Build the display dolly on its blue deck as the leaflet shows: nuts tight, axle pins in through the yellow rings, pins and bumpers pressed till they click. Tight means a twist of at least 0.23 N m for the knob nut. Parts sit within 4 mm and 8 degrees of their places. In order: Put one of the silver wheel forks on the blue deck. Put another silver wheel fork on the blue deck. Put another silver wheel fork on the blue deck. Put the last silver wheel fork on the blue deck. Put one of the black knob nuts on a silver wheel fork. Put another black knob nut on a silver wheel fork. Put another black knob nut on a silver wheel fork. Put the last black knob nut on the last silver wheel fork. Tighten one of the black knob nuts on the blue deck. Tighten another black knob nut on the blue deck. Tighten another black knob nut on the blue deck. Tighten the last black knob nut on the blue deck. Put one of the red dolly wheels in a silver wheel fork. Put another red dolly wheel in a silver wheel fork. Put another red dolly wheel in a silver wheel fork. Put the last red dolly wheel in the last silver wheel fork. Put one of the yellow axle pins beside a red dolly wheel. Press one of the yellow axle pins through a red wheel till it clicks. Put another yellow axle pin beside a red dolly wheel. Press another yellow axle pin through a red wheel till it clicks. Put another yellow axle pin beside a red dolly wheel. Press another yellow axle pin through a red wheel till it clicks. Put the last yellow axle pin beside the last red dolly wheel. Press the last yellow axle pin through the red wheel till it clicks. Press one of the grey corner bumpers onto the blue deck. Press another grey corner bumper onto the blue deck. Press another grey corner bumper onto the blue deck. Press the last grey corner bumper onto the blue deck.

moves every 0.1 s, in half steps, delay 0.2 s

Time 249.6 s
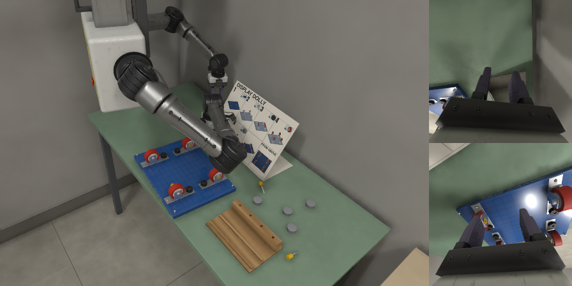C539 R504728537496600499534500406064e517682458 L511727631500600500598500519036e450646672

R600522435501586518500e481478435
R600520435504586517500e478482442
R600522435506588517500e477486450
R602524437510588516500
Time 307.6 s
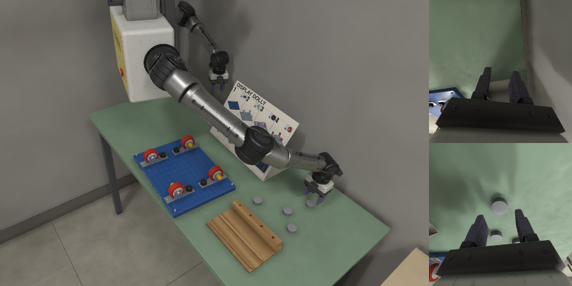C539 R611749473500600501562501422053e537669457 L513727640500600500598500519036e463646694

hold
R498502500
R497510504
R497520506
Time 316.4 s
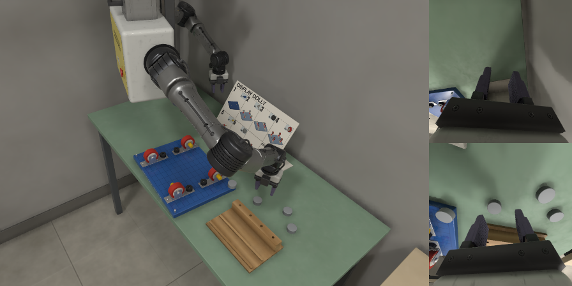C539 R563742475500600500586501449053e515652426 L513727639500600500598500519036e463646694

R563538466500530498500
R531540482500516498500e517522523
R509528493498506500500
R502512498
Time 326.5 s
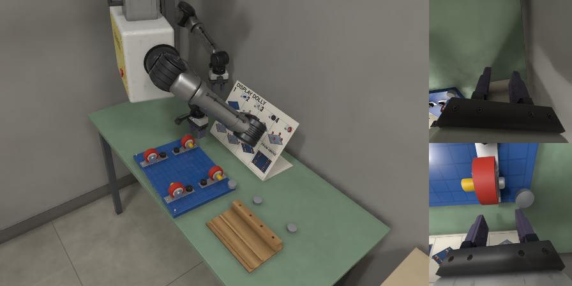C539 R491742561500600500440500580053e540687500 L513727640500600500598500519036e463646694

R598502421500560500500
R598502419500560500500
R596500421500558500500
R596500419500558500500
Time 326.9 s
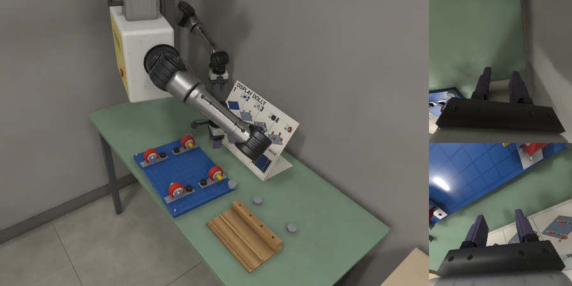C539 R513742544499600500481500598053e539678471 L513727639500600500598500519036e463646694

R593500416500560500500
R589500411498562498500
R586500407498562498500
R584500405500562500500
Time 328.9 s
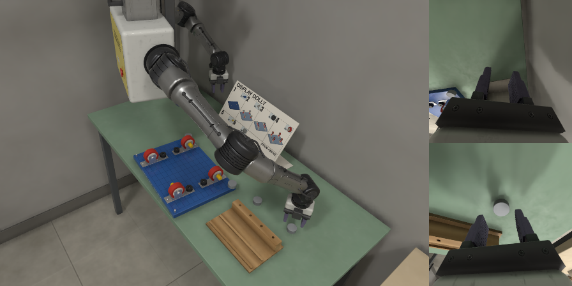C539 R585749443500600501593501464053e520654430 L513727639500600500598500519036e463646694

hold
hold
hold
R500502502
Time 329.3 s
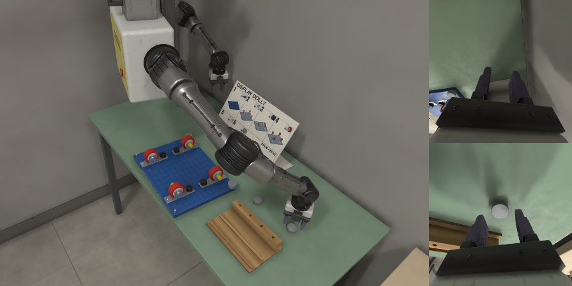C539 R585751443500600500593500463053e520656431 L513727639500600500598500519036e463646694

R500510500
R500520500
R500530502
R500532500
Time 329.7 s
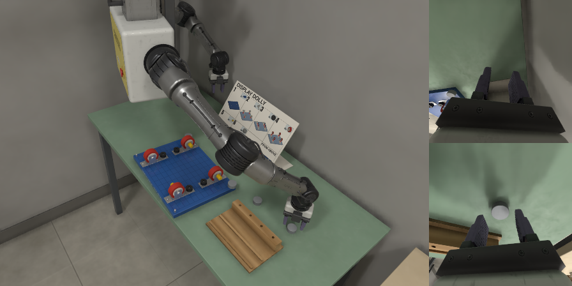C539 R585752443500600500593500464053e521656431 L513727639500600500598500519036e463646694

R498530500
R500522500
R500514500
hold
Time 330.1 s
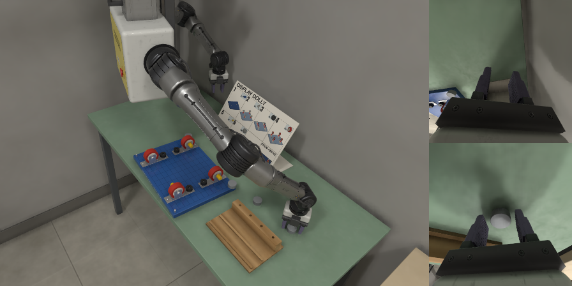C539 R585759443500600500593500464053e522660434 L513727640500600500598500519036e463646694

hold
R500498498500500500460
R500500500500500500460
R500500500500500500460
hold
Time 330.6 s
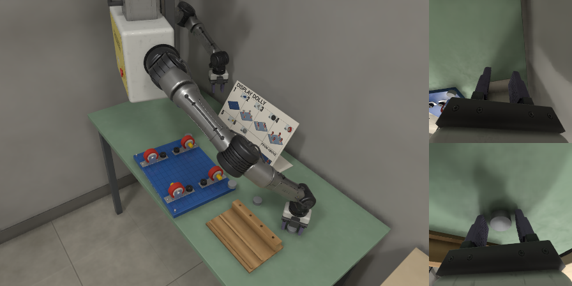C539 R585760443500600500593500464053e522662435 L513727639500600500598500519036e463646694

R500500500500500500460
R500500500500500500461
hold
hold
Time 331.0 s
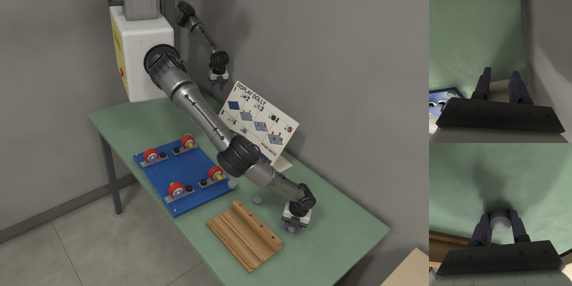C539 R585760443500600500593500464037e522662435 L513727640500600500598500519036e463646694

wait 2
R500482500
R500458500
R502424498
R502396500
R500382500
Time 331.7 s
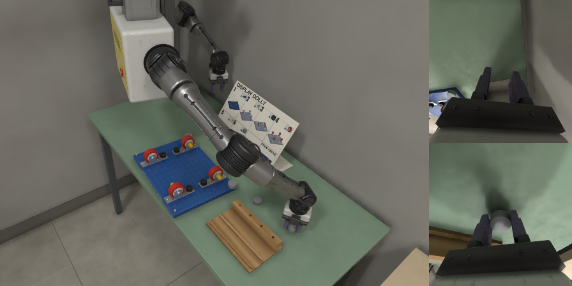C539 R585756443500600500593500464037e521659433 L513727640500600500598500519036e463646694

R500386500
R500412500
R500444500
R500474502
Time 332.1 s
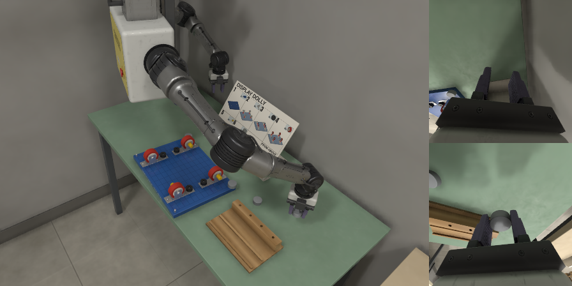C539 R585732443501600500593499464037e516646425 L513727639500600500598500519036e463646694

hold
R500500500
hold
hold
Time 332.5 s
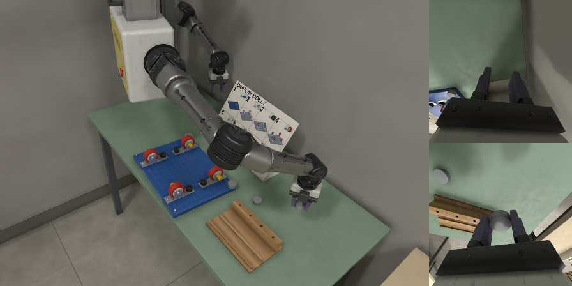C539 R585725443500600500593500464037e514643423 L513727640500600500598500519036e463646694

B495498503
B486496507
B475493512
B464490517
B455487521
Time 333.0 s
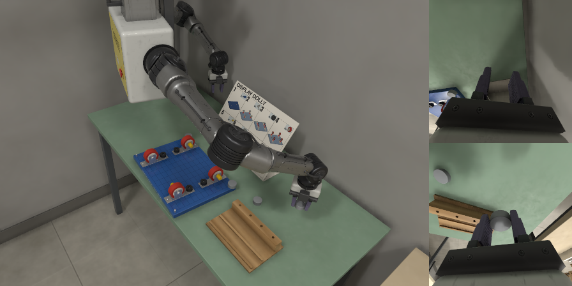C539 R585725443500600500594500465037e513643422 L511727639500600500598500520036e460646693

B448486525
B442486528
B438486530
B435487531
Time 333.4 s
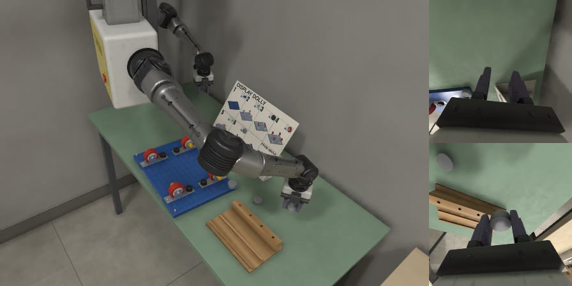C539 R576725440500600500595500470037e506643416 L490727632500600500597500526036e436646683

B434488531
B434490531
B437492530
B441493528
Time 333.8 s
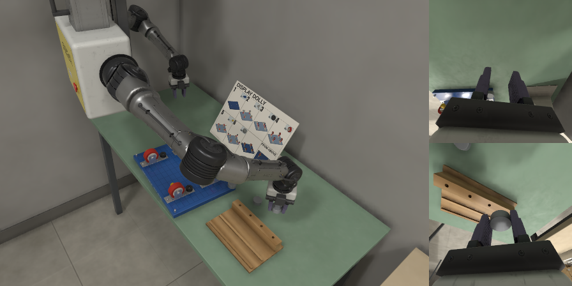C539 R561725438500600500598500479037e494643407 L458727621500600500594500535036e400646666

B447496525
B455498521
B464498517
B474499512
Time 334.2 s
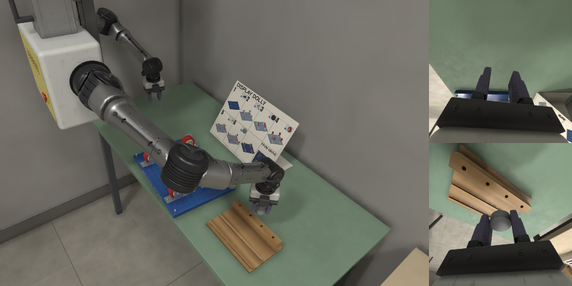C539 R547725436500600500599500488037e483643400 L429727609500600500590500543036e368646651

B485500507
hold
hold
hold
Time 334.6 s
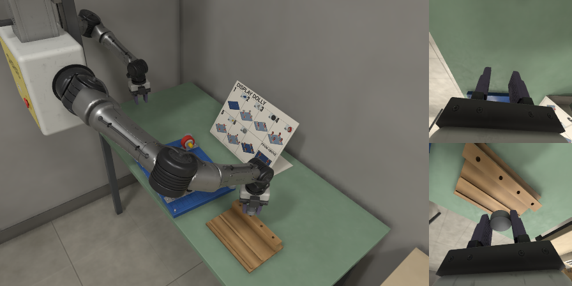C539 R540725436500600500600500491037e478643397 L415727604500600500589500546036e352646643

hold
hold
hold
hold
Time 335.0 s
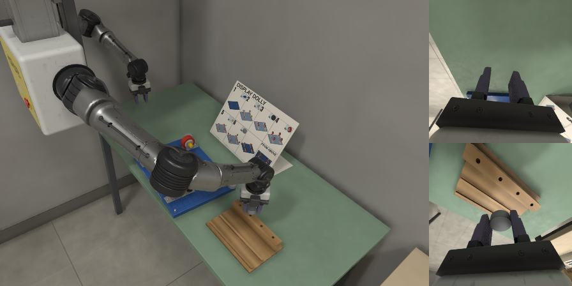C539 R540725436500600500600500491037e478643397 L416727605500600500589500546036e353646643

R487502504500506500500
R468504510500512500500
R439508516500522500500
R416510523500532500500
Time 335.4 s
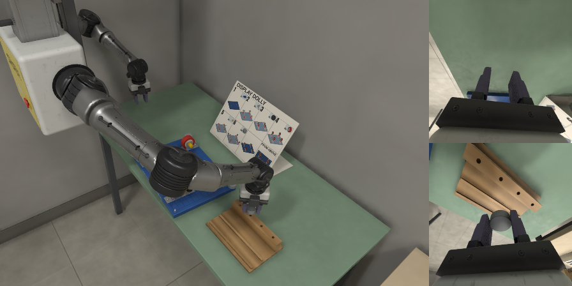C539 R539725437500600500599500490037e478643397 L416727605500600500589500546036e353646643

R397514528500538500500
R386516533500542502500
R382516534502544502500
R382514534502544500500
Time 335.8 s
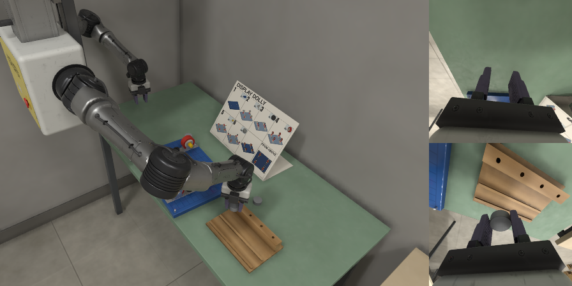C539 R523727441501600500595499469037e473639391 L416727604500600500589500546036e352646643

R382516532500544500500
R382518532500544502500
R384524532502544502500
R391532531502542502500
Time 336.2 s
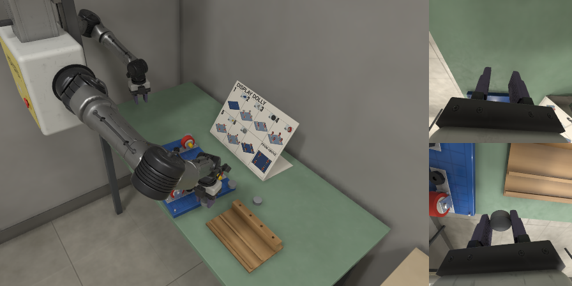C539 R497730448501600500580499440037e470636388 L415727604500600500589500546036e352646643

R416546525500534500500
R445554517500522500500
R473548508500512502500
R492534503
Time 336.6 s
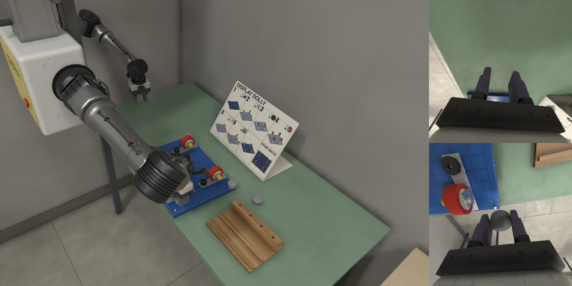C539 R475738455500600500559500419037e471641390 L415727604500600500589500546036e353646643

R500518500
hold
hold
hold
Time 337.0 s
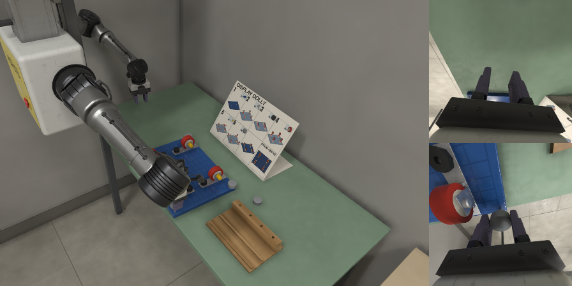C539 R472745456500600500555500416037e473647392 L416727605500600500589500546036e353646643

R500508500500500498500
R500516498
R500522498
R500524500
R500522500
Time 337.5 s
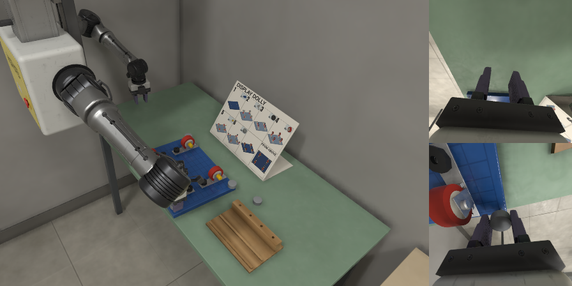C539 R471747456500600500555500416037e473648393 L416727604500600500589500546036e352646643

R500518500
R500510500
R500504500
hold
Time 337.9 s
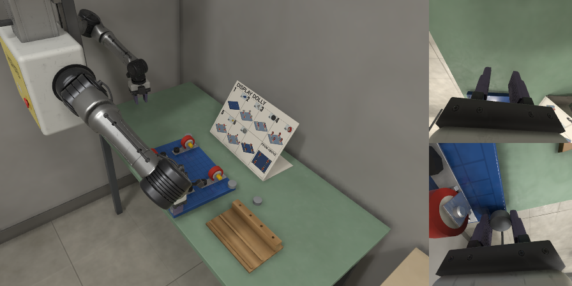C539 R472752456500600500555500416037e473651394 L415727605500600500589500546036e352646643

hold
R500504500
R500508500
R500512500
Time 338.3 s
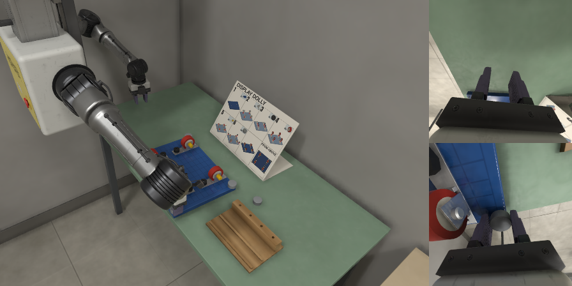C539 R472752455500600500555500416037e473652394 L416727604500600500589500546036e352646643

R500514500e507506509
R500514500
R500516500
R500516500
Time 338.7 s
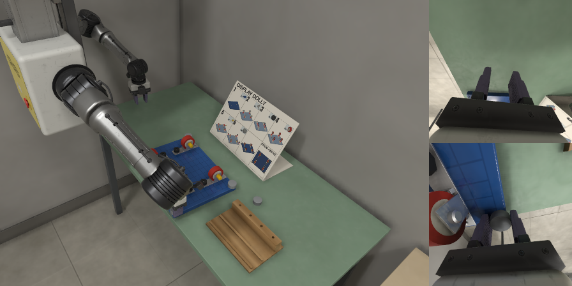C539 R472754455500600500555500416037e474653395 L416727604500600500589500546036e352646643

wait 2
R500510500
R500504500
R500500500
R500496500
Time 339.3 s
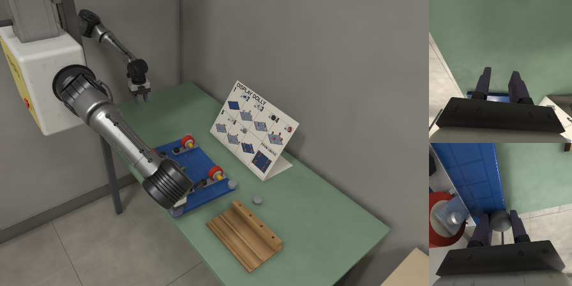C539 R472755456500600500554500416037e474653396 L416727604500600500589500546036e352646643

hold
R500494500
hold
hold
R500494500500500500511
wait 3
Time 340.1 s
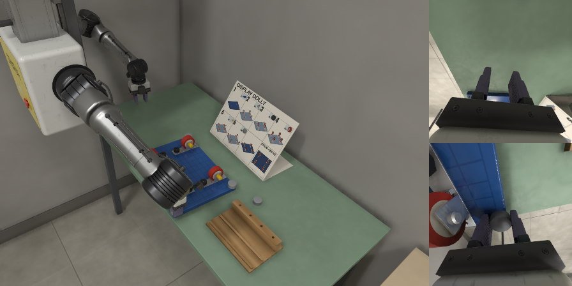C539 R472755456500600500554500416037e474653395 L415727605500600500589500546036e352646643

hold
hold
hold
R500490500
R502474500500498500505
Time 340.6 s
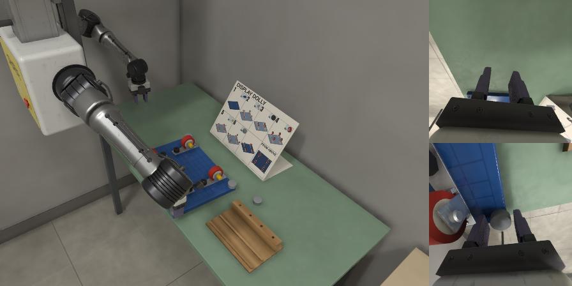C539 R472754456500600500554500416048e474652395 L415727604500600500589500546036e352646643

R525458506500494500500
R555450512500488500500
R586458520500482500500
R608474525498478500500
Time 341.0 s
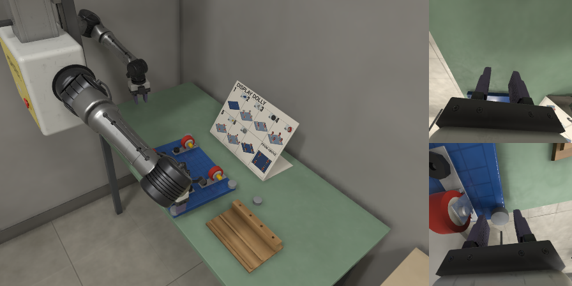C539 R477746457500600500558500419053e474648394 L415727604500600500589500546036e352646643

R617488530500476500500
R617496530500476500500
R617500529500474500500
R617500530500474500500
